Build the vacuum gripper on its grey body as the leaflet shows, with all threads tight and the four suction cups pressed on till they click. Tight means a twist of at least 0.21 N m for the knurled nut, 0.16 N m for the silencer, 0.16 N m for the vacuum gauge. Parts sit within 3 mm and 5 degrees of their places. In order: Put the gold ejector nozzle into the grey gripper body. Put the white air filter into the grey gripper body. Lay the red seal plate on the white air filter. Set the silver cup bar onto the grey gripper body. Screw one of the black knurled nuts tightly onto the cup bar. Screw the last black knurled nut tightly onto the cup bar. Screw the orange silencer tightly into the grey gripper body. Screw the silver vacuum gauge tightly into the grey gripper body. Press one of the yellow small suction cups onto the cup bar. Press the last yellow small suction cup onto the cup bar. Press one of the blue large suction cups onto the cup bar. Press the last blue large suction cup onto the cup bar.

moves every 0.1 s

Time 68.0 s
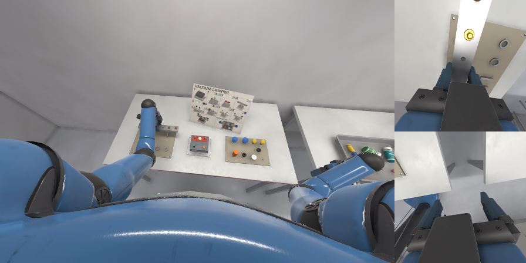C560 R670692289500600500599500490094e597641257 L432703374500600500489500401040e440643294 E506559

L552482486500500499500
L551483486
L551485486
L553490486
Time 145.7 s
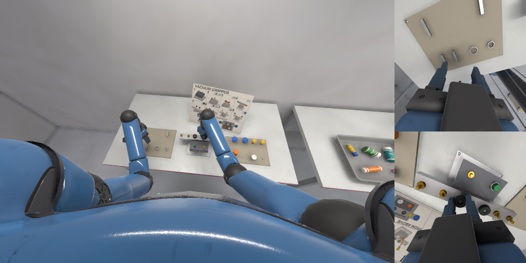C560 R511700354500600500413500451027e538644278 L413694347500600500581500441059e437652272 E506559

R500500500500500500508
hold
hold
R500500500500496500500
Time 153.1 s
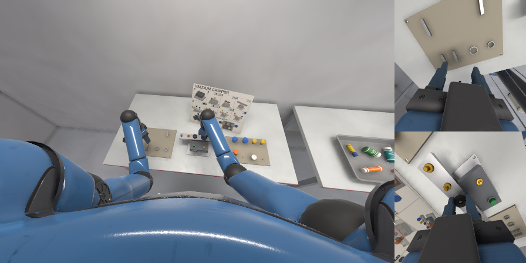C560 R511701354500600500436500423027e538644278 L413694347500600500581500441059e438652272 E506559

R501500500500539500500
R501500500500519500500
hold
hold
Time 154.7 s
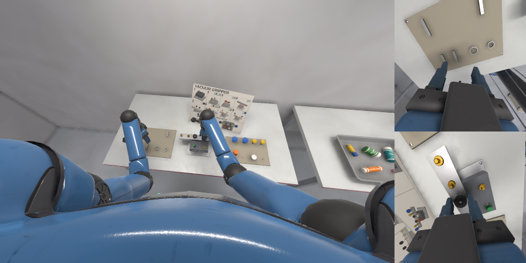C560 R511701354500600500466500406036e538644278 L413694347500600500581500441059e437652272 E506559

R500500500500449500500
R500500500500449500500
R500500500500448500500
R500499500500448500500
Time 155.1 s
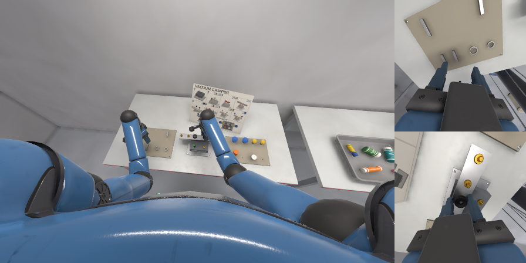C560 R511701354500600500551500414036e538644278 L413694347500600500581500441059e438652272 E506559

R500500499499449500500
R500500499499449500500
R500500500500448500500
R501499500500449500500
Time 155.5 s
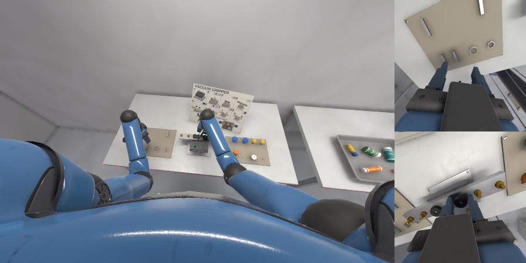C560 R511701354500600500597500475036e538644278 L413694347500600500581500441059e437652272 E506559

R501499500500449500500
R500500500500449500500
R500500500500449500500
R500500500500448500500
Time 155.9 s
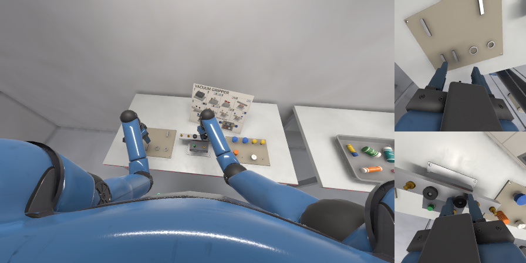C560 R511701354500600500586500550036e538644279 L413694347500600500581500441059e437652272 E506559

R500500500500448500500
R500500499500449500500
R500499499500449500500
R500499500500449500500
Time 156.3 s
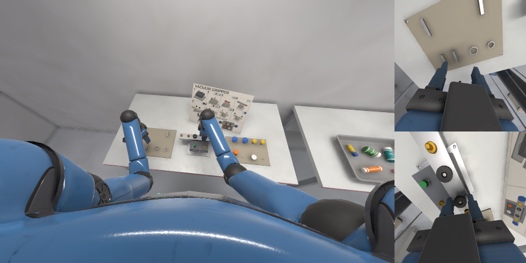C560 R511701354500600500526500597036e538644278 L413694347500600500581500441059e437652272 E506559

R500500500500449500500
R500500500500448500500
R500500500500448500500
R500500500500449500500
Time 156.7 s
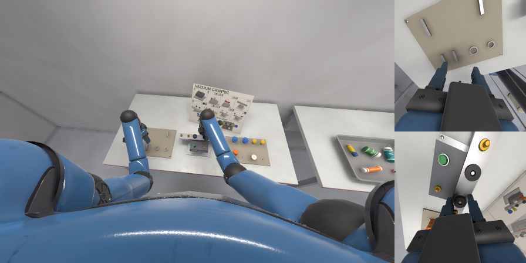C560 R511701354500600500459500591036e538644279 L413694347500600500581500441059e437652272 E506559

R500500499500449500500
R500499499500449500500
R500499500500449500500
R500500500500449500500
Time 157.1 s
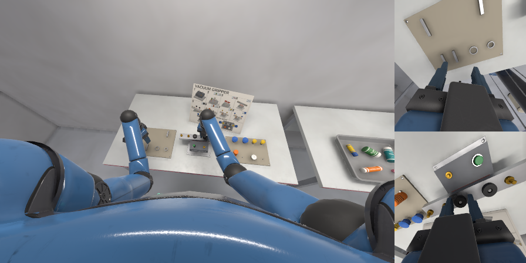C560 R511700354500600500404500527036e538644278 L413694347500600500581500441059e437652272 E506559

R500500500500452501500
R500500500500470501500
R500499500500490500500
hold
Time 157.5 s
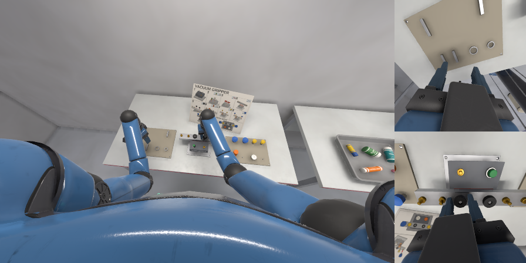C560 R511700354500600500400500490036e538644278 L413694347500600500581500441059e437652272 E506559

hold
R500500500500500500464
hold
hold
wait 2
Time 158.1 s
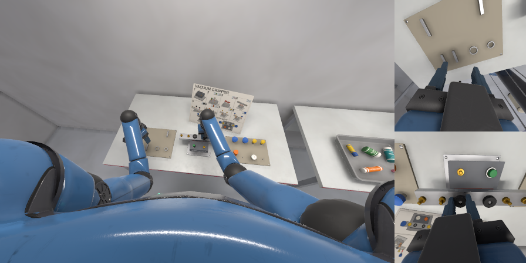C560 R511701354500600500400500490028e538644279 L413694347500600500581500441059e437652272 E506559

hold
R500500499500504500500
R500500499500522500500
R500500499500542500500
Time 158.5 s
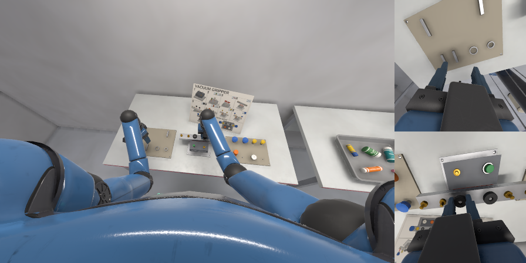C560 R511701354500600500400500505028e538644278 L413694347500600500581500441059e437652272 E506559

R500500499500551500500
R500500500500553500500
R500500500500553500500
R500500500500553500500
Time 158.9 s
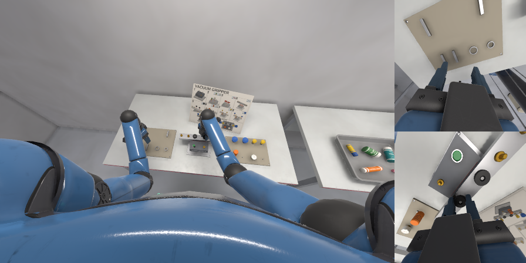C560 R511701354500600500441500581028e538644279 L413694347500600500581500441059e437652272 E506559

R499500500500553500500
R499500500500553500500
R499500500500553500500
R499500500500553500500
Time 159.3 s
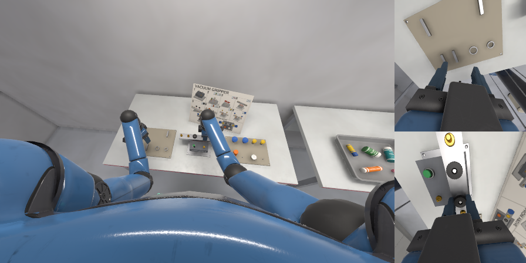C560 R511701354500600500507500600028e538644278 L413694347500600500581500441059e437652272 E506559

R499500500500553500500
R499500500500553500500
R499500501500553500500
R499500501500554500500
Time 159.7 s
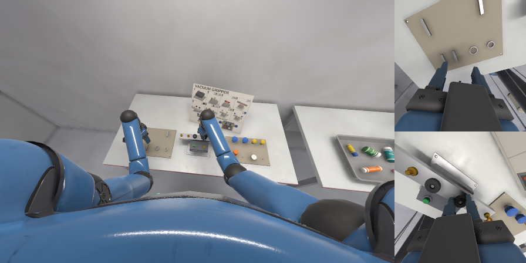C560 R511701354500600500583500556028e538644278 L413694347500600500581500441059e437652272 E506559

R500500501500554500500
R500500500500554500500
R500500499500554500500
R500500499500551500500
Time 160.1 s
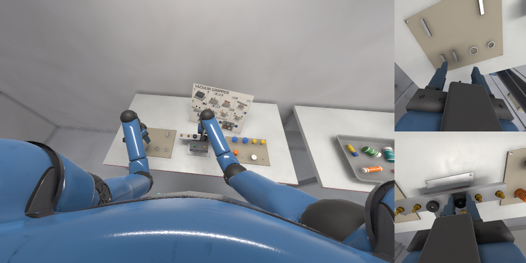C560 R511701354500600500598500481029e537644278 L413694347500600500581500441059e437652272 E506559

R500500499500533500500
hold
R500500500500503500500
hold
R500500500500502500510
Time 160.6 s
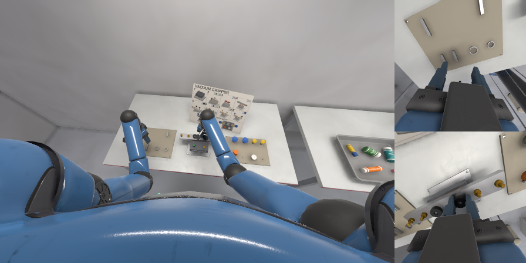C560 R511701354500600500593500463027e538644278 L413694347500600500581500441059e437652272 E506559

R500500500500502500509
hold
hold
hold
R500499500
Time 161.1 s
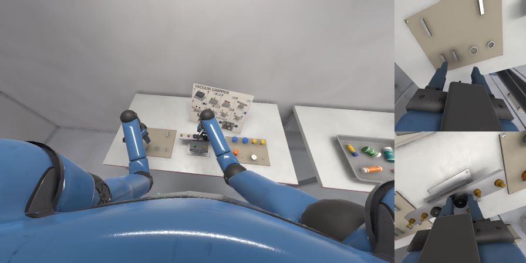C560 R511701354500600500592500462036e538644278 L413694347500600500581500441059e437652272 E506559

hold
hold
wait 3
R501488500500499500514
R502478499500497500500
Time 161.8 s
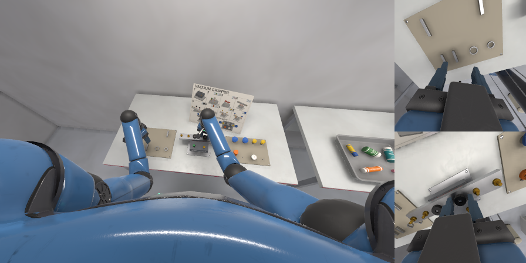C560 R511697354500600500593500462036e538644278 L413694347500600500581500441059e437652272 E506559

R508482496500491500500
R515492493500485500500
R518498493500482500500
R519500492499481500500
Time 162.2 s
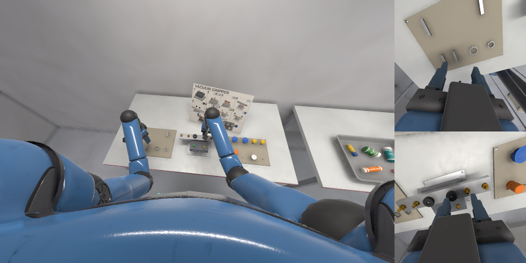C560 R517694351500600500599500484050e540646276 L413694347500600500581500441059e437652272 E506559

R519500492499481500500
R518500493500481500500
R518500493500481500500
R518500492500481500500
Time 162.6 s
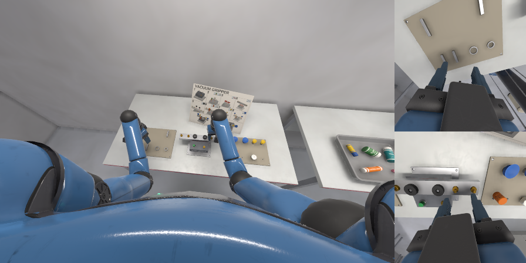C560 R526694348500600500599500514050e544648272 L413694347500600500581500441059e437652272 E506559

R518499492500482500500
R518500492500482500500
R518500493500481499500
R518500493500481499500
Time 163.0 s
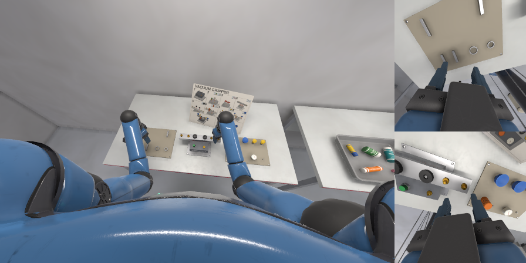C560 R533694345500600500591500542050e547650268 L413694347500600500581500441059e437652272 E506559

R518500492500481500500
R518500492500481500500
R518500492500482500500
R518500493500482500500
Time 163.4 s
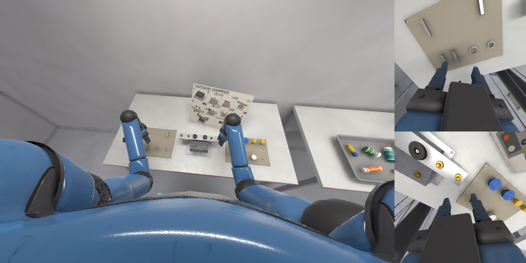C560 R541694341500600500576500565050e549652264 L413694347500600500581500441059e437652272 E506559

R518500493500481500500
R518502492500481499500
R518506493500481499500
R519510493500481500500
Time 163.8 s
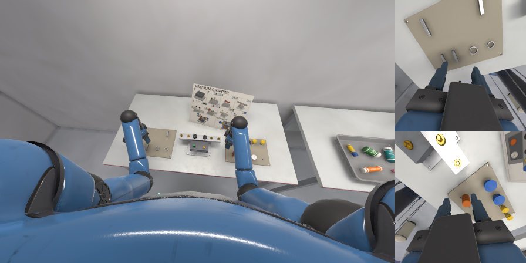C560 R549696338500600500553500585050e551653260 L413694347500600500581500441059e437652272 E506559

R518513492500482500500
R518513492500482500500
R518513492500481500500
R518513493500481499500
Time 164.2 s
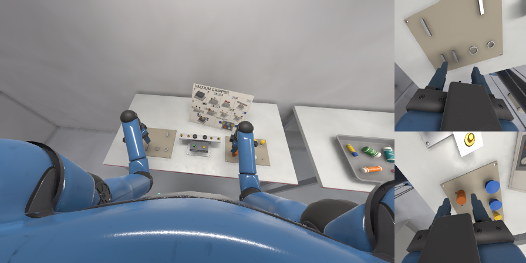C560 R557702335500600500527500596050e553654256 L413694347500600500581500441059e437652272 E506559

R516512494500484499500
R513510494500487500500
R508506496500491500500
R505503498500495500500
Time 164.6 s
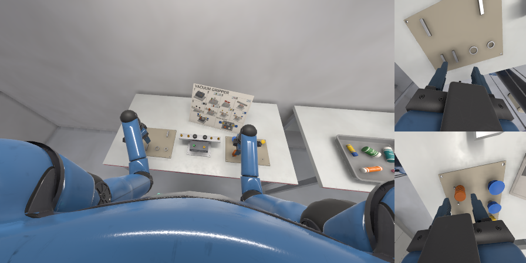C560 R562705333500600500510500600050e554654254 L413694347500600500581500441059e437652272 E506559

hold
R501501500500499500500
R500500500
hold
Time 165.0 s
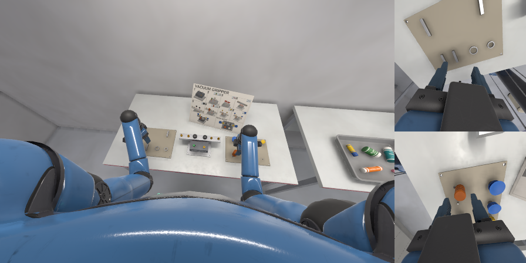C560 R563706332500600500508500600050e554654253 L413694347500600500581500441059e437652272 E506559

hold
hold
R500508499
R501516499
R501521500
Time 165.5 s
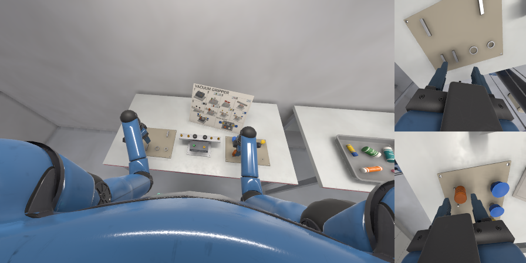C560 R563710332500600500508501600050e554654253 L413694347500600500581500441059e437652272 E506559

R500521500
R500516500
R500510500
R500505500
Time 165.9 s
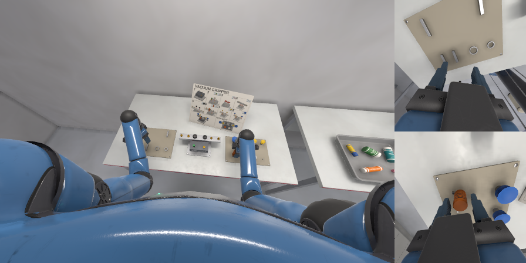C560 R563717332500600499508501600050e554654253 L413694347500600500581500441059e437652272 E506559

hold
hold
R500500500
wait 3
R500500500500500500460
R500500499500500500460
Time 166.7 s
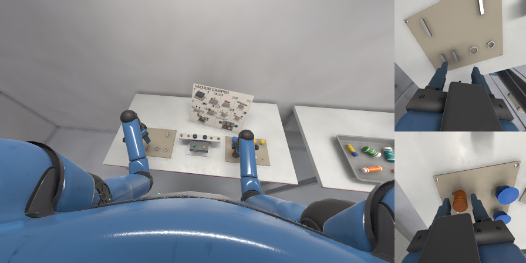C560 R563717332500600500508500600049e554654253 L413694347500600500581500441059e437652272 E506559

R500500499501500500460
R500500500500500500460
R500500500500500500490
R500500500500500500490
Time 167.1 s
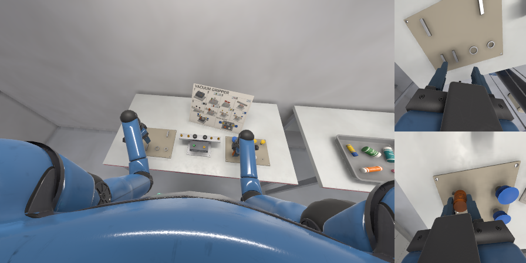C560 R563717332500600500508500600031e554654253 L413694347500600500581500441059e437652272 E506559

R500500500500500500490
hold
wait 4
R500488500
R499476500
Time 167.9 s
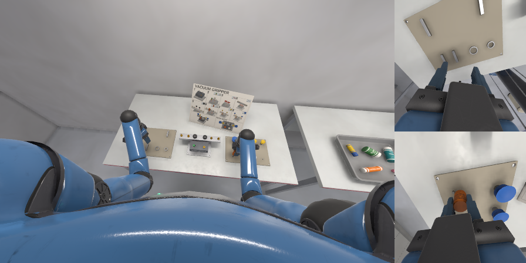C560 R563714332500600500508500600031e554654253 L413694347500600500581500441059e437652272 E506559

R496464500500498500500
R491459500500495500500
R480468502500489500500
R470481503499484500500
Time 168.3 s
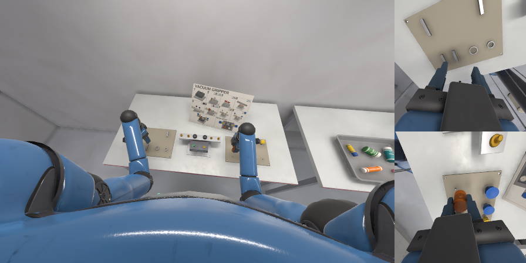C560 R557699333500600501496499600031e553654254 L413694347500600500581500441059e437652272 E506559

R465487504499482500500
R464489505500481500500
R465491504500481500500
R465491504500481501500
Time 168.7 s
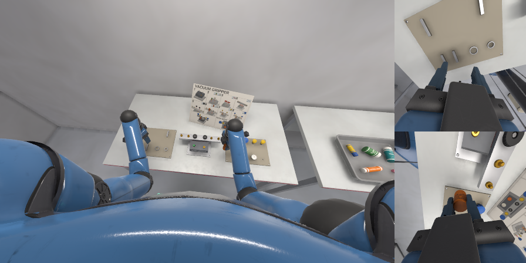C560 R541695335501600500468500595031e550653256 L413694347500600500581500441059e438652272 E506559

R465493504500481501500
R465496503500482501500
R465497503500482500500
R465498504500482500500
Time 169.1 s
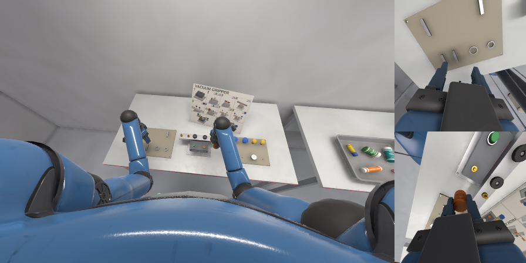C560 R525693336501600500443500582031e546652261 L413694347500600500581500441059e437652272 E506559

R465499504500482501500
R465499504500481501500
R465500504500481500500
R465500504500482500500
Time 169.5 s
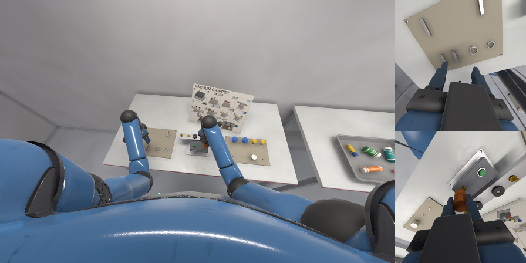C560 R510693338501600500422501563031e541650265 L413694347500600500581500441059e437652272 E506559

R466499504500482501500
R467499503500482501500
R470500503500484500500
R475500503500487500500
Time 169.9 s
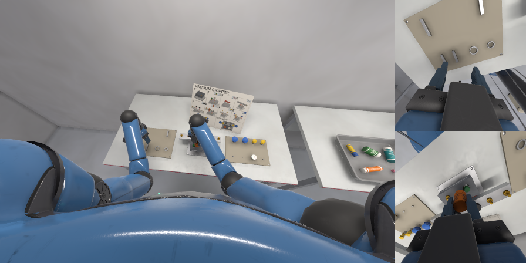C560 R496693340501600500409501541031e535647270 L413694347500600500581500441059e438652272 E506559

R483500502500491501500
R491500501501495501500
R496500500
R499500499500499500500
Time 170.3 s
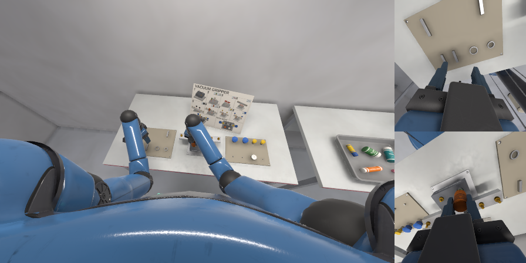C560 R492693340500600500406500534031e532646272 L413694347500600500581500441059e437652272 E506559

hold
hold
hold
R500504500
R500509500
